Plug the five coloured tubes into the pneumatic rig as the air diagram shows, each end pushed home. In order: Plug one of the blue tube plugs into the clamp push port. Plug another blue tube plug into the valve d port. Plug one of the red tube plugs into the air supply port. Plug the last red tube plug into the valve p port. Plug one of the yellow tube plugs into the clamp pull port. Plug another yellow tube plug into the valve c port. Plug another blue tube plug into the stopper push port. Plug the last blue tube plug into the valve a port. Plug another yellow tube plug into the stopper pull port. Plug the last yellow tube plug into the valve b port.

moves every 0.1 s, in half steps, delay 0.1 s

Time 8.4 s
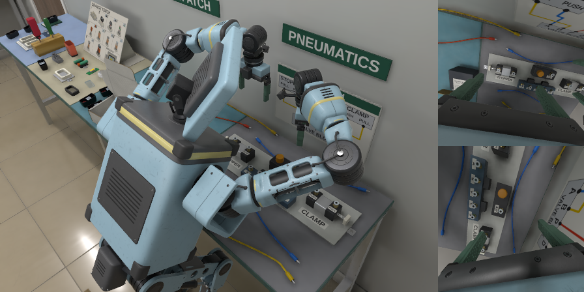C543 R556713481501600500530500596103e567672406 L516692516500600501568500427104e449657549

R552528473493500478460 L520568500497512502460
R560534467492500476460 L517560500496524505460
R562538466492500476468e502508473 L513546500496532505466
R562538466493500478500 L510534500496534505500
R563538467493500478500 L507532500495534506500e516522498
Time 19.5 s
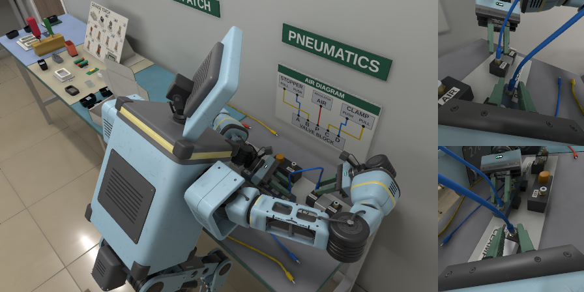C543 R566742443425562522529500596027e563699368 L543744445577541452447501415027e470723541

R518488497 L492484513501500502500
R535474493499500498500 L486470528502498503500
R550456500498502494500 L484460552504498509500e484434545
R557440512497506490500 L484454575507500512500e470412560
R535434539494508482500 L486452588509500516500e460400560
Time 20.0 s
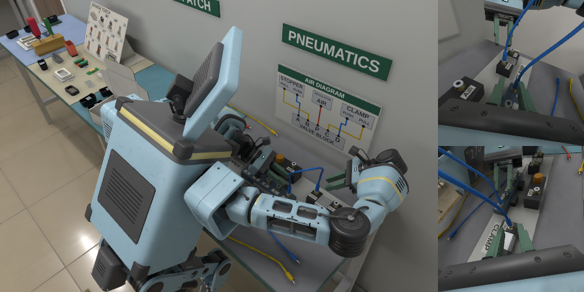C543 R576733443428566523531500595027e565696372 L540736455575547454448501415027e466711550

R503442563492510476500 L486456591510500517500
R478454577491510474500 L487460592510500517500
R462464579489510476500e505464534 L488464594512500519500
R450472580490510477500e504460535 L487464595513500520500
R445476577492510479500 L484462595513500520500
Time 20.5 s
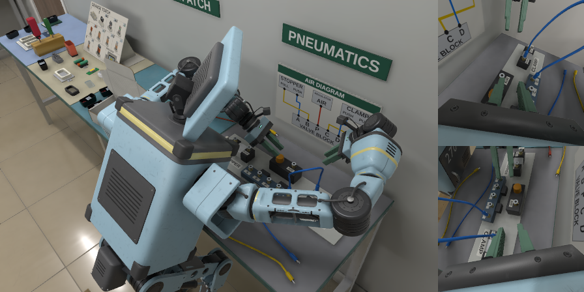C543 R570721463446581522540501592027e567686381 L536725480566563460448501415027e452687562

R442482576492510479500 L483464593513498520500
R441486575492510479500 L480468593511498522500
R439486576492510479500 L475466594512500523500
R438488574491508482500 L471466592512500523500
R435488574491508482500 L467464590515500524500e464472509
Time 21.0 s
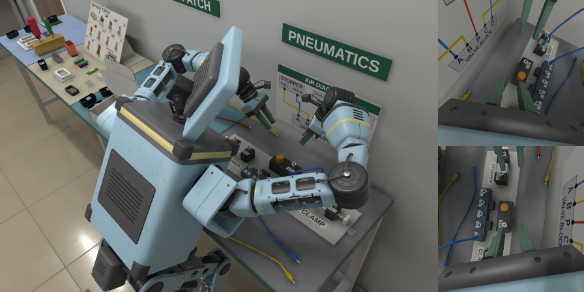C543 R555717481463591519547500588027e568679393 L531716503554578468448501415027e442680567

R434490572491508482500 L462466589515500524500e466468505
R434490572491508482500e485464589 L456464588516498525500e465470504
R434492572491508484500e484482595 L451466587515498526500e471474502
R434494572491508484500 L448466584515498526500e473474500
R435494569491508484500 L443466581516500528500e472472499
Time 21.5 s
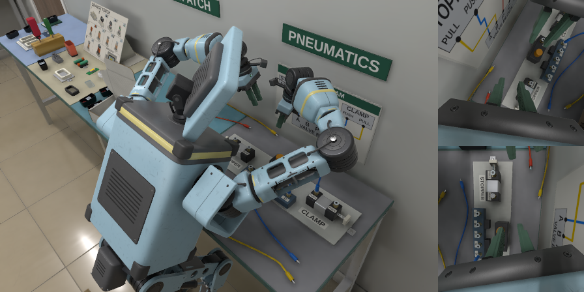C543 R536714502481597512554500584027e563668421 L518705529532593481448500414027e431671569

R432494569490508483500 L435464577516500528500e475470496
R432496569491508484500 L430464573518498527500
R430496570491508484500e446496601 L425466569519498528500
R432496566491508484500e441504597 L425468564516498528500
R445498554492506489500e442498576 L436474551512498523500
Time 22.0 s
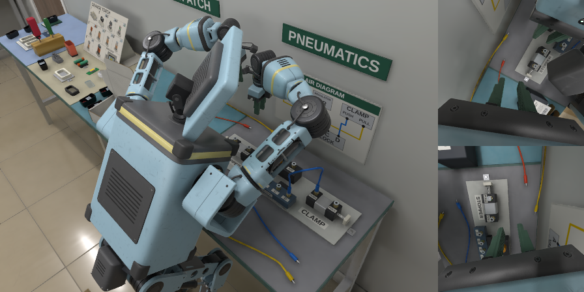C543 R517713521496600503560500580027e548663448 L498696548508600495449500414027e423664568

R461498537494504492500 L452482536510498517500
R479498518 L475488516507500510500
hold
R503500500
hold
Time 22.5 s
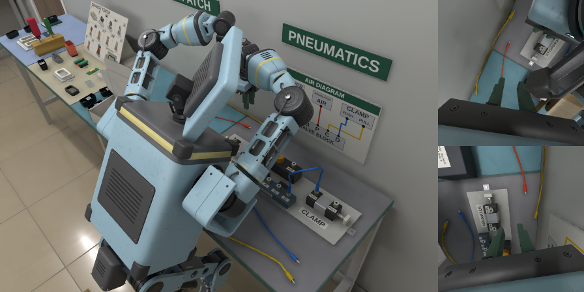C543 R512713526500600500561500579027e542662455 L492693553500600500449500414027e421663568

hold
B500504500
B499511500
B499518500
B498524500
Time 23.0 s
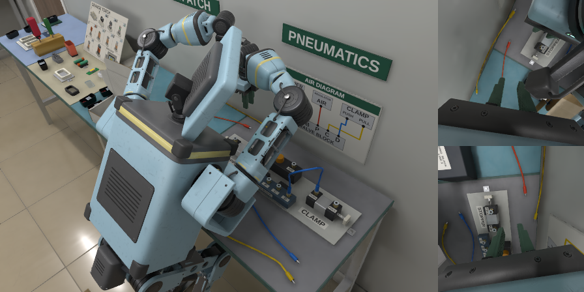C543 R509713529500600500561500579027e539662458 L489693555500600500449500414027e418663571

B498529501
B498532501
B498533500
B498533500
B498530500
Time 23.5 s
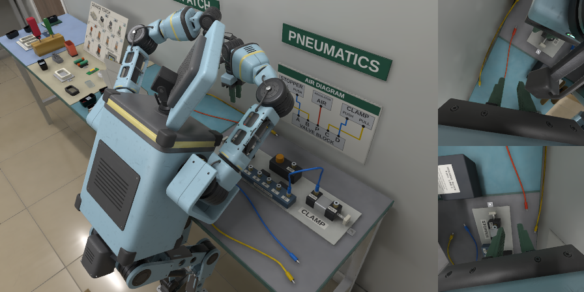C543 R496713541500600500561500579027e526662470 L476693567500600500450500414027e405663583

B498526500
B498520500
B499514501
hold
hold
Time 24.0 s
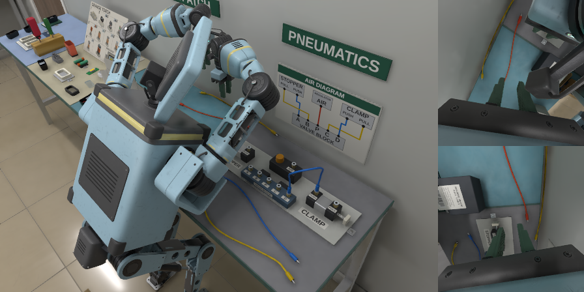C543 R489713548500600500561500579027e519662477 L468693574500600500450500414027e398663589

hold
L502500499
hold
hold
hold
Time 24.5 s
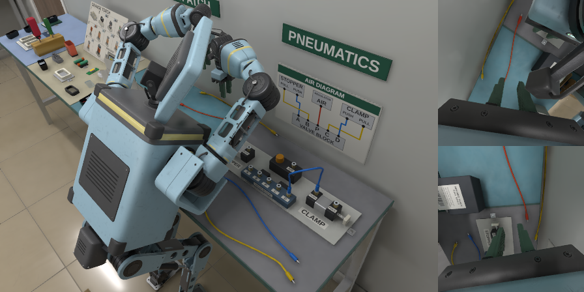C543 R489713547500600500561500579027e519662476 L469693574500600500450500414027e398663589

hold
hold
Re511522504
Re516538511
Re515542514
Re512540513
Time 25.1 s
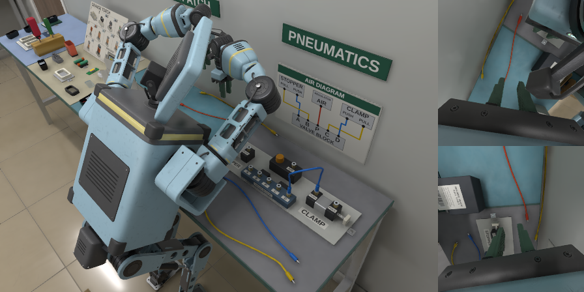C543 R489713547500600500561500579027e522668478 L469693574500600500450500414027e398663589

R504510502e511538512 L497500500
R510528507 L492500499
R521548514499500498500 L483500498
R531568522498500497500 L476500498
R534578525493500490500 L473500498
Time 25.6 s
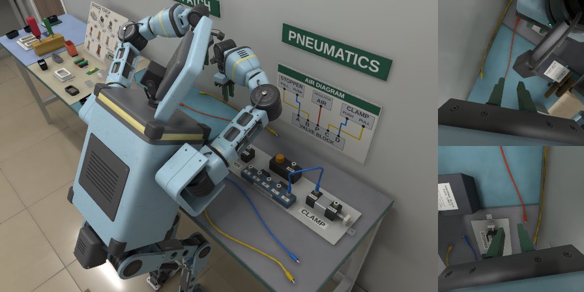C543 R494722550501600499561500579027e524678481 L466693573500600500450500414027e395663590

R534578522487500482500 L470500497
R530572520482500476500e465522539 L469500496
R525562516481500474500e457518543 L470500497
R522558513481502474500e453518543 L475500496
R521558512481502474500 L480500497
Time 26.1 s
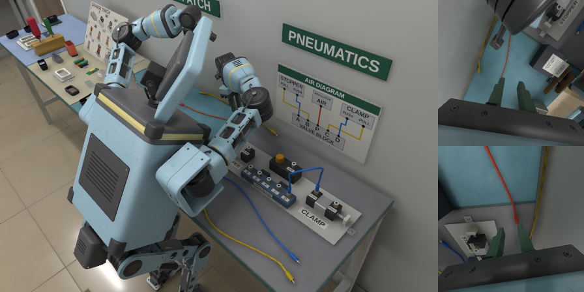C543 R501741555520596483561501579027e515685491 L458693573500600500450500414027e389664591

R519554508485500476500 L489500498
R514546505488500481500
R510532503492500489500
R504514502
R500504500
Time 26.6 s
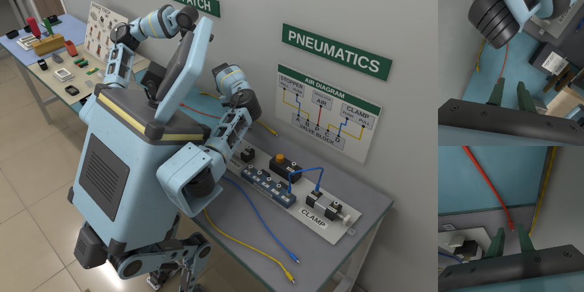C543 R505752556533590474561500579027e507691498 L457693572500600500450500414027e387665592

hold
hold
R510510490500502500500
R520520477
R526528475500502500500
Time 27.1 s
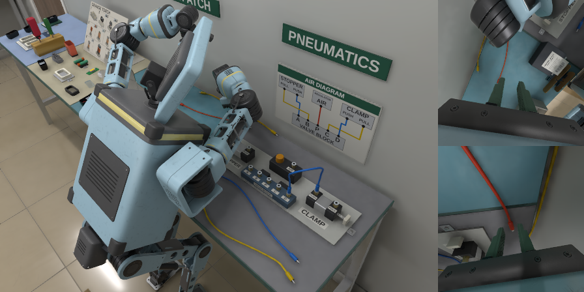C543 R507754554533590473562500578027e511692496 L457693572500600500450500414027e387665592

R523530480
R513528488
R505526496
R500518500
R500512500
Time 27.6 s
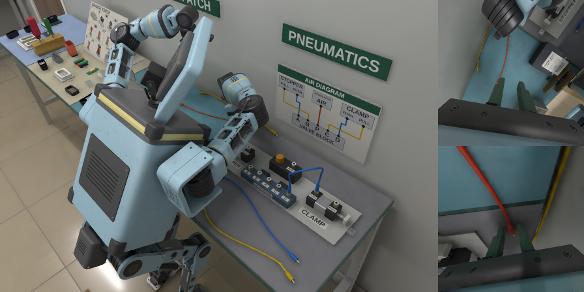C543 R510761551533591473563500578027e514695494 L457693572500600500450500414027e387665592

hold
hold
hold
R500506500500500500473 L496508485502500503500
R503504498 L492518466504500509500
R512498486e514488489 L490532447508500514500e521486492
